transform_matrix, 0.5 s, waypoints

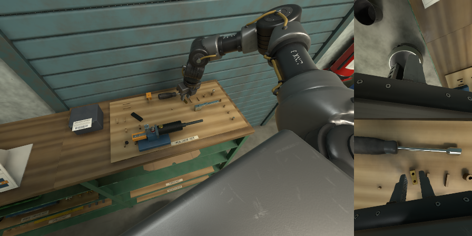R 590 -362 43, 26 1 -97, 3 -100 0, 26. L 430 358 192, 0 0 -100, 63 -78 0, 0. Base. Head -30 52. Camera 116 -38 591, 53 -31 -79, -50 -87 0
right matrix: 0.966 0.027 0.256 0.590 0.026 -1.000 0.007 -0.362 0.257 0.000 -0.967 0.043; gripper: 0.026
left matrix: 0.779 0.627 0.001 0.430 0.627 -0.779 -0.003 0.358 -0.001 0.003 -1.000 0.192; gripper: 0.000
base: 0.000 0.000 0.000
head: -0.523 0.905

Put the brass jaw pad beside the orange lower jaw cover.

right matrix: 0.966 0.023 0.257 0.594 0.022 -1.000 0.003 -0.362 0.257 0.003 -0.966 0.028
